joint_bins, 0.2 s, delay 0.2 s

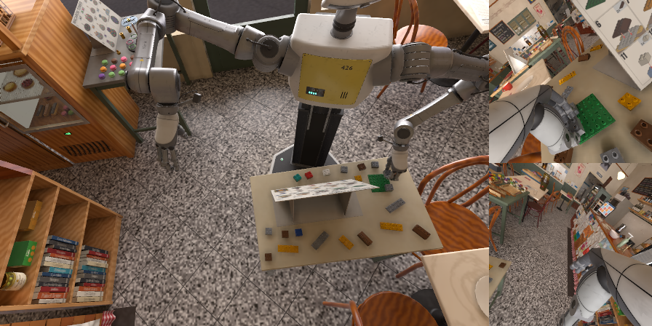R joints 62 112 -55 112 -83 56 -157, 503 -439 556, 0 0 -100, 100 0 0, 104, tips 9 -10 133, 25 112 135, 6 113 135, -11 113 131. L joints -38 65 -50 118 -49 -49 114, 164 377 56, 0 0 -100, -96 -27 0, 25, tips 15 -31 134, 25 -72 135, 6 -72 135, -11 -46 60. Torso joints 870. Base. Camera 834 -46 1268, -42 -21 -88, -26 96 -11

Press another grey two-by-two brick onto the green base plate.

128 128 128 128 128 128 128 255 128 128 128 128 128 128 128 128 128 128 128 128 130 124 128 121 126 131 129 27 128 128 128 128 128 128 128 128 128 128 128 128 128 128 128 128
